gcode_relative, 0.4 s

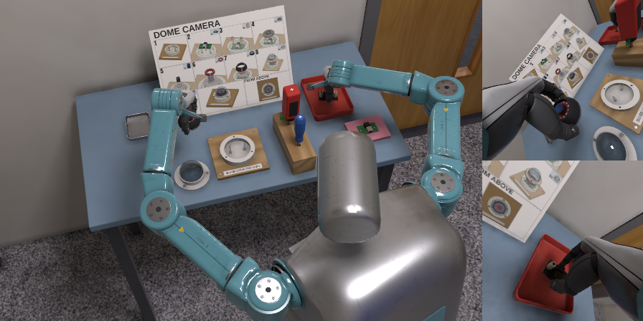R 631 -344 65, 0 0 -100, 84 -55 0, 18, tips 15 24 124, 15 70 125, 6 45 63. L 678 117 193, 0 0 -100, -78 62 0, 55, tips 16 -11 124, 24 -82 126, 6 -81 125. Base. Camera -343 524 1487, 51 -28 -81, -53 -85 -4

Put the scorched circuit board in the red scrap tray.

T1 G91 G1 X1.0 Y-0.6 Z-4.2 A0.0 B0.0 C0.0 S3.2
T2 G91 G1 X0.0 Y0.0 Z0.0 A0.0 B0.0 C0.0 S40.6
